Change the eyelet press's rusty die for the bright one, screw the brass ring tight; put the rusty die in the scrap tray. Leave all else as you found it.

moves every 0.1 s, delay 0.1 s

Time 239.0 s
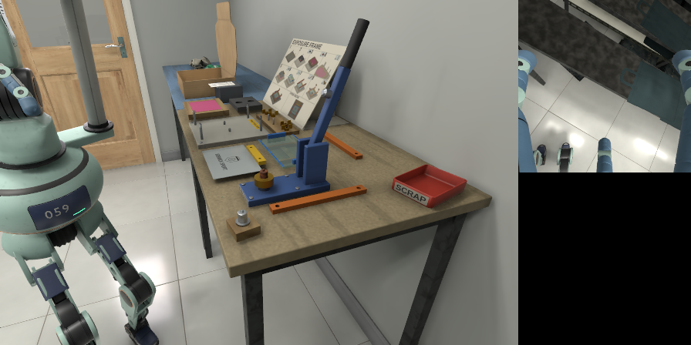C529 R408526333537573442412507453142t500418647i571541647m429541647e348448441

hold
B501500503
B504499509
B509498518
B514497529
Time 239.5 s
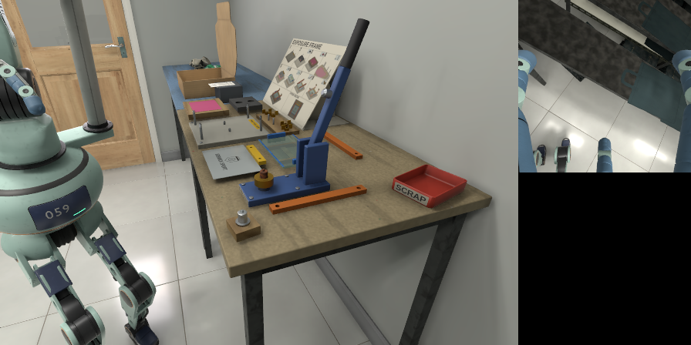C529 R411526334538572442413507451142t500418647i571541647m429541647e348448440

B518496538
B522496547
B526495553
B529495561
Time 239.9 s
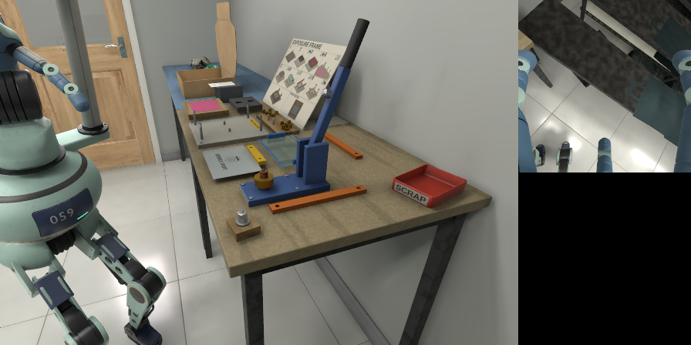C529 R427526335544573447419507441142t500418647i571541647m429541647e351448434

B532494567
B535494572
B536494576
B538494579
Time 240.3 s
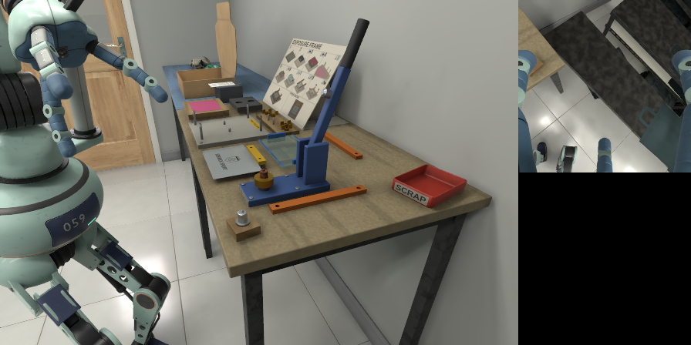C529 R454526341554573457433507426142t500418647i571541647m429541647e359448423

B539494581
B539494582
B539494581
B537494578
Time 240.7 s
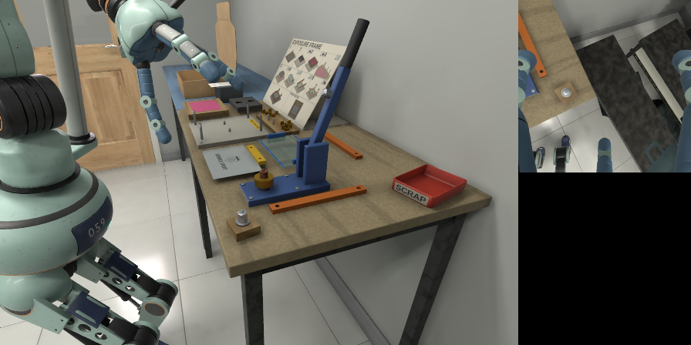C529 R487526358563573474455507411142t500418647i571541647m429541647e375448410

B537494577
B534494572
B532495567
B530495562
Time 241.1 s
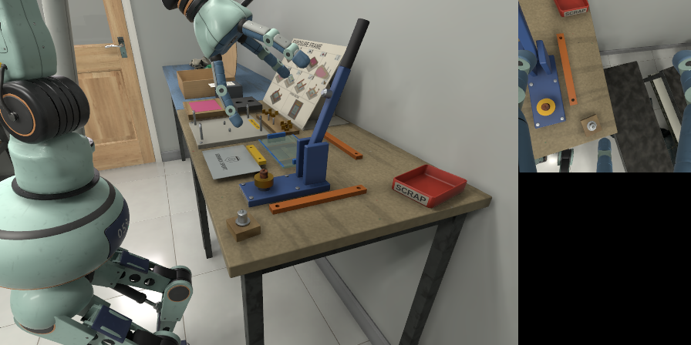C529 R509526378568573488476507403142t500418647i571541647m429541647e388448404

B527495557
B523496548
B519496541
B514497531
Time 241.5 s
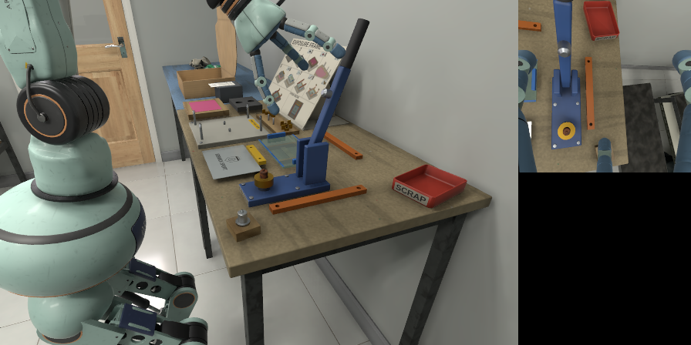C529 R522526394569573499491507401142t500418647i571541647m429541647e398448402

B510498522
B506499513
hold
hold
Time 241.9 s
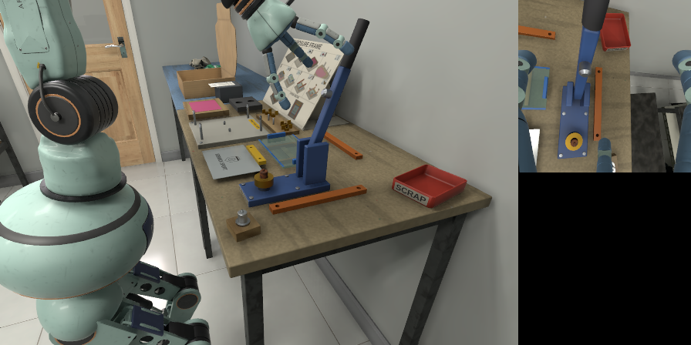C529 R525526400569573502496507400142t500418647i571541647m429541647e401448402

hold
hold
hold
R497503500502502502500t500509500i492495500m508495500
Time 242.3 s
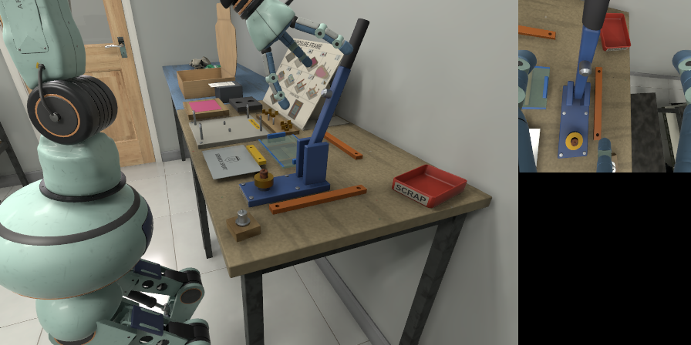C529 R524526399569573502496507400142t500418647i571541647m429541647e401448402

R493506500504504503500t500512500i490494500m510494500
R492508500504505504500t500511500i490495500m510495500
R491509501505505505500t500508499i491495499m509495499
R489512501506507506500t500506500i491495500m509495500
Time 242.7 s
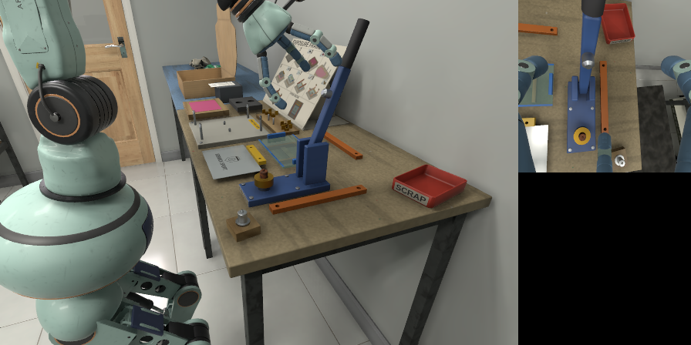C529 R521529400565576502489513401121t500431647i559534647m441534647e401448402

R486514500508509507500t500505500i491494500m509494500
R484515500508511508500t500506500i490494500m510494500
R484516500508512508500t500507500i490494500m510494500
R484517500509513509500t500508500i490495500m510495500
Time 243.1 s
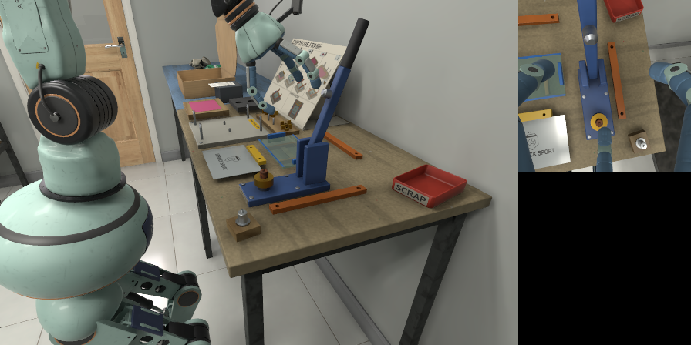C529 R514536400556583502471522407099t500438647i548527647m452527647e400448402

R483518500509513510500t500508500i490494500m510494500
R484518500508514511500t500508500i490494500m510494500
R485518499508516511500t500508500i490494500m510494500
R485519499508518512500t500509500i495497500m505497500
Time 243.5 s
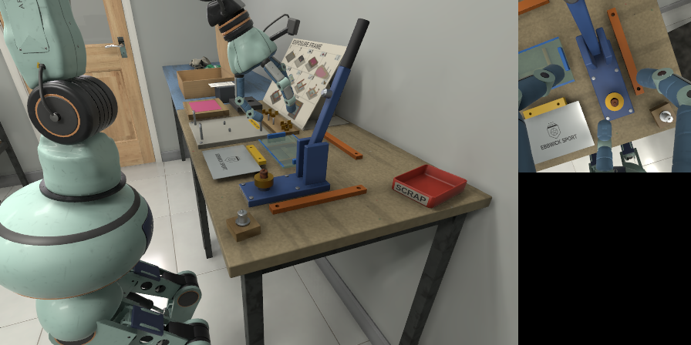C529 R507544399543590503448527419075t500448647i537521647m463521647e403448402

R486520499508519512500t500511500i495497500m505497500
R489519499507519512500t500512500
R492516498505518512500t500503500i494497499m506497499
R495515498504518511500t500512497i482490494m518490494
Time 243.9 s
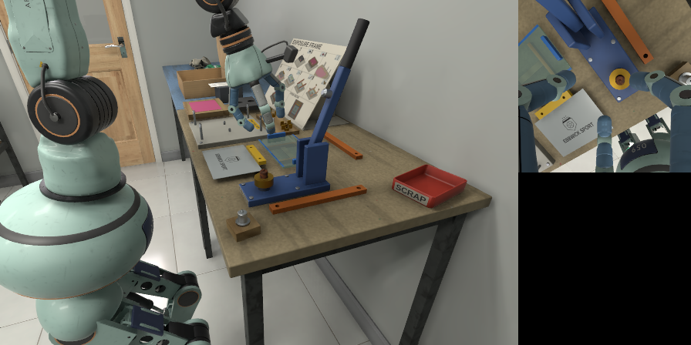C529 R501552399527596502424523440059t500460647i532518647m468518647e410448402

R496514498503518511500t500504499i495497499m505497499
R498513498503518511500t500503500i504502501m496502501
R499513498502518510500
R500512498501517509500
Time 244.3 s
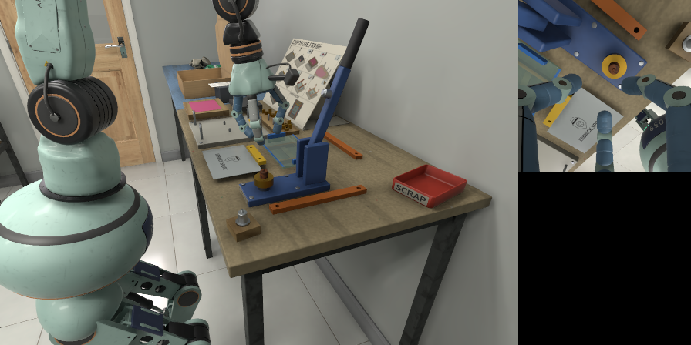C529 R500559398512599501407512464052t500464646i529517646m471517646e420448402

R500509498500514508500
R500507498500512507500
R500506499500511506500
R501504499500507504500
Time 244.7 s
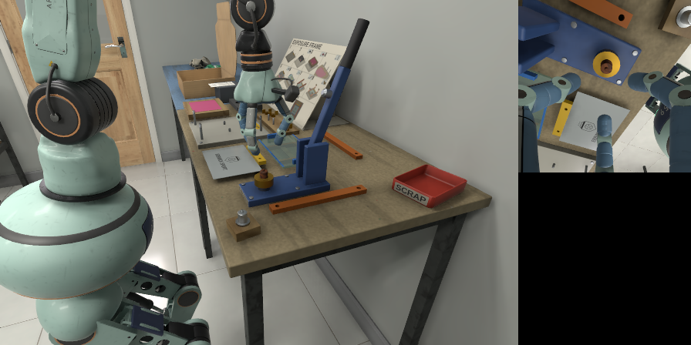C529 R500562397502600500402502481057t500463646i531518647m469518647e426449401

hold
hold
hold
R501511499
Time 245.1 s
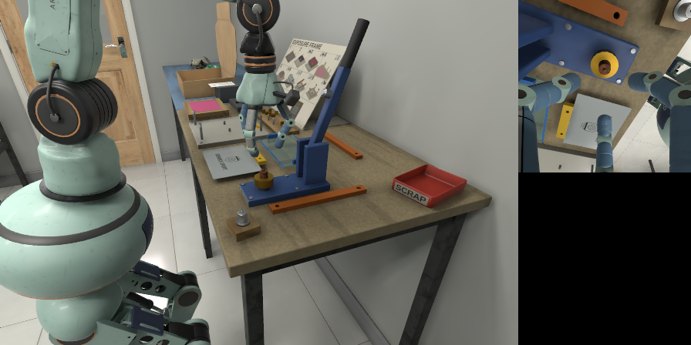C529 R500562397500600500401500485057t500463646i531518647m469518647e429450401

R502521497
R502527497500501500500
R502529497500502500500
R501529498500502500500
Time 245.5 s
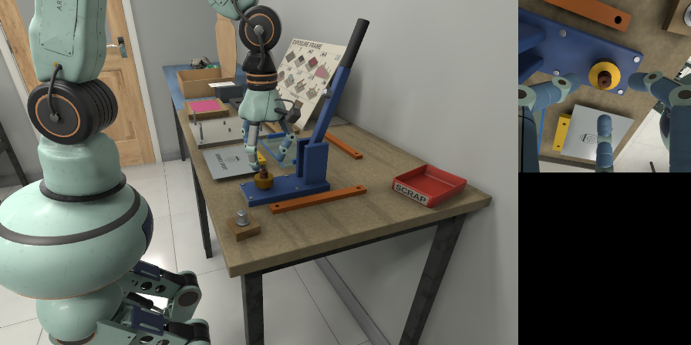C529 R501573396500600500401500486057t500463646i532518647m468518647e437452401

R500527499500502500500
R500520500
R500513500
hold
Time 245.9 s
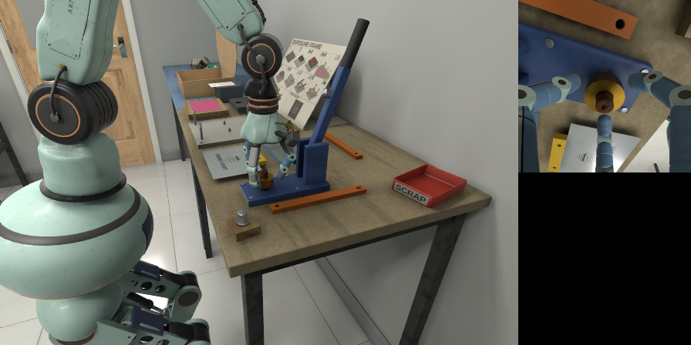C529 R501582395500600500401500488057t500463646i532518647m468518647e444455401

R500502500
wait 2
Rt500505500i495498500m505498500
hold
Ri495497500m505497500
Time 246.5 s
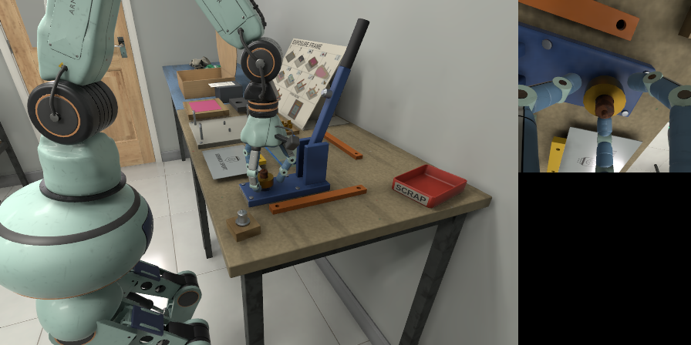C529 R501583395500600500401500488051t500467646i529517647m471517647e444455401

Rt500504500i496497500m504497500
Rt500504500i496497500m504497500
Rt500504500i496497500m505497500
Rt500504500i495497500m505497500
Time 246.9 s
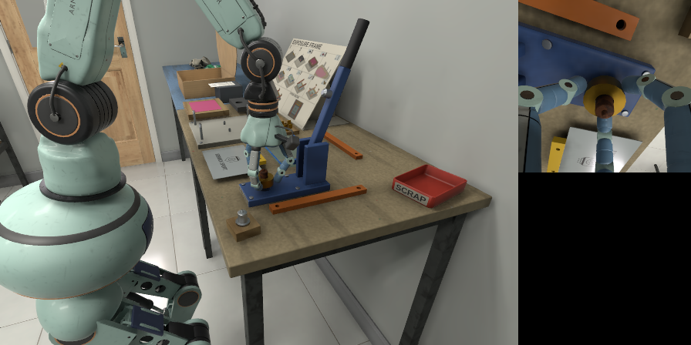C529 R501583395500600500401500488040t500471646i524514647m476514647e444455401

Rt500499500i499500500m501500500
Rt500511496i485492493m515492493
Rt500522490i472484483m528484483
R500500500500499500500t500531484i463479473m537479473
R500499500500489500500t500529485i464479475
R499499500500477500500m536480475
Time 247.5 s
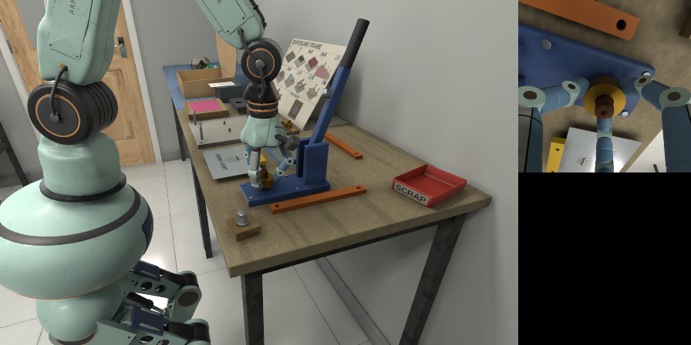C529 R501583395500600500402500481036t500474646i522513646m477513646e444455401

R499499500500461500500
R499499500500448500500
R499499500501442500500i465480475m535480475
R499499500501443500500
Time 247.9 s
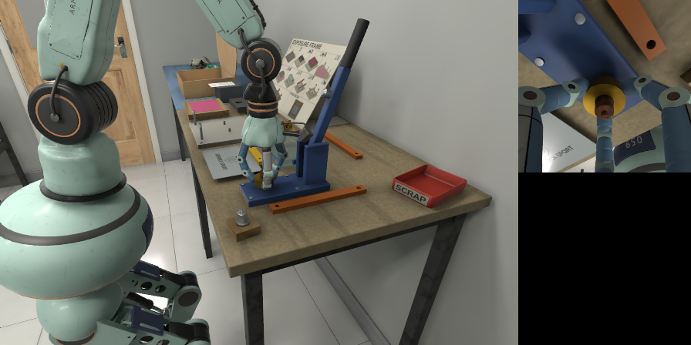C529 R501583395500600500429500429036t500474646i522513646m478513646e444455401

R500499500500443500500
R499499501500441500500
R499499501501443500500
R499499500501442500500
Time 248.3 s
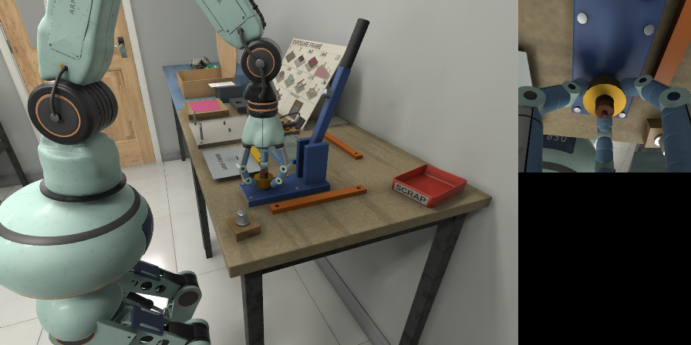C529 R501583395500600500517500402036t500474645i522513646m478513646e444455401

R499499500501442500500
R499499500501442500500
R499499500501443500500
R499499500500443500500
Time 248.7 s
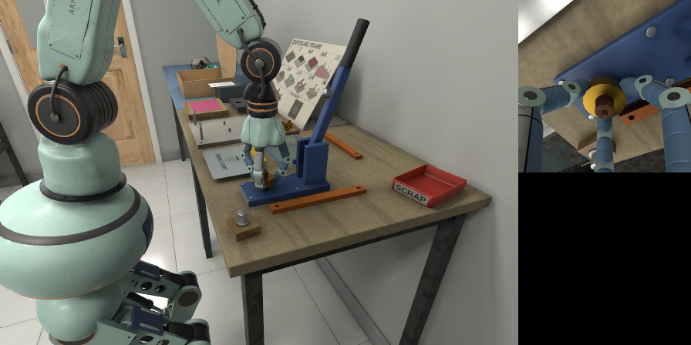C529 R501583395500600500581500441036t500474645i522513646m478513646e444455401

R499499500500442500500
R499499500501442500500
R499499500501441500500
R499499500500443500500
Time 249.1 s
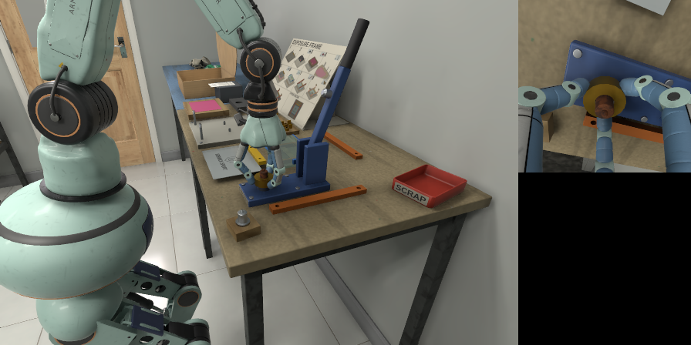C529 R501583396500600500594500533036t500474645i522513646m477513646e444455401

R499499500500442500500
R499499500501442500500
R499499500501441501500
R499499500500442500500
